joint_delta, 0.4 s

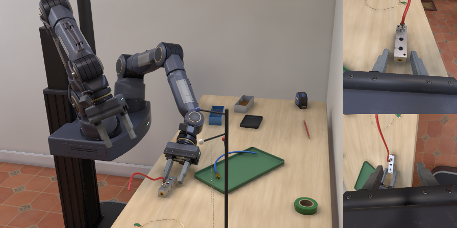R joints 43 -10 -6 110 1 44 31, 308 -502 192, 40 -11 -91, -91 -11 -39, 70. L joints -43 84 0 57 68 35 72, 433 -401 20, -10 -85 -51, -99 11 0, 44. Torso joints 449. Camera 818 -1571 734, -29 88 -37, 96 29 -4

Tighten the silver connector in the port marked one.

R500499500500500500500500 L504477501524499501497509
